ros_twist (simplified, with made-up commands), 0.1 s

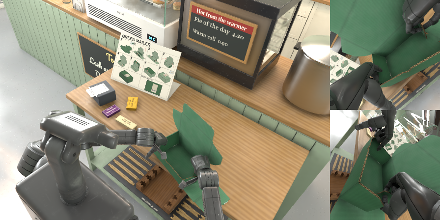R 533 -91 840, 36 4 -93, 54 80 24, 0, tips 16 34 107, 20 48 107, 7 47 61, -10 43 56, -22 42 50. L 476 111 864, -3 21 -98, -99 11 5, 70, tips 10 9 123, 11 -107 122, 6 -45 67, -9 -40 59, -21 -40 55. Base. Camera -140 -371 1896, 58 42 -70, 62 -78 5

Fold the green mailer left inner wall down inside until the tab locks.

right_twist: {linear: {x: 0.000, y: 0.000, z: 0.000}, angular: {x: 0.00, y: 0.00, z: 0.00}}
right_gripper: {position: 0.000}
right_thumb: {thumb_x: 0.000, thumb_y: 0.000, thumb_z: 0.000}
right_index: {index_x: 0.000, index_y: 0.000, index_z: 0.000}
right_middle: {middle_x: 0.000, middle_y: 0.000, middle_z: 0.000}
right_ring: {ring_x: 0.000, ring_y: 0.000, ring_z: 0.000}
right_little: {little_x: 0.000, little_y: 0.000, little_z: 0.000}
left_twist: {linear: {x: 0.079, y: -0.018, z: 0.003}, angular: {x: -0.03, y: 0.00, z: -0.21}}
left_gripper: {position: 0.069}
left_thumb: {thumb_x: 0.000, thumb_y: 0.000, thumb_z: 0.000}
left_index: {index_x: 0.000, index_y: 0.000, index_z: 0.000}
left_middle: {middle_x: 0.000, middle_y: 0.000, middle_z: 0.000}
left_ring: {ring_x: 0.000, ring_y: 0.000, ring_z: 0.000}
left_little: {little_x: 0.000, little_y: 0.000, little_z: 0.000}
cmd_vel: {linear: {x: 0.000, y: 0.000}, angular: {z: 0.00}}
